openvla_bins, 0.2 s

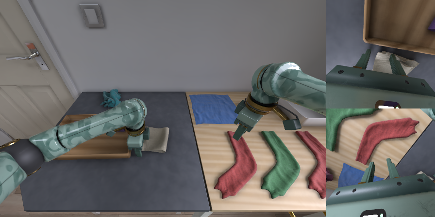R 266 85 455, 0 73 68, -76 44 -48, 35. L -96 161 548, 0 72 69, 1 -69 72, 54. Base. Head 0 42. Camera 501, 0 -74 -67

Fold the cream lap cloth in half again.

128 128 128 128 128 128 80 128 127 130 128 128 128 134 128 128 128 128 128
